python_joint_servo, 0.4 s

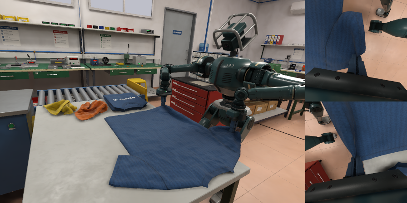R joints 74 51 -82 109 -101 90 -33, 428 -215 849, -1 -1 -100, 100 1 -1, 3. L joints 101 77 -116 135 -99 78 -31, 305 285 854, 0 0 -100, -100 1 0, 3. Torso joints 347. Base. Camera 1115 756 1274, -49 -81 -33, -86 50 6
right.servo_j([1.287, 0.885, -1.427, 1.904, -1.758, 1.571, -0.575])
right.gripper.move(0.003)
left.servo_j([1.761, 1.338, -2.024, 2.364, -1.731, 1.354, -0.544])
left.gripper.move(0.003)
torso.move(0.347)
base.move(0.000, 0.000, 0.000)

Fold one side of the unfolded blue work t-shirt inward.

right.servo_j([1.288, 0.881, -1.426, 1.894, -1.748, 1.576, -0.581])
right.gripper.move(0.000)
left.servo_j([1.769, 1.333, -2.016, 2.359, -1.714, 1.365, -0.548])
left.gripper.move(0.000)
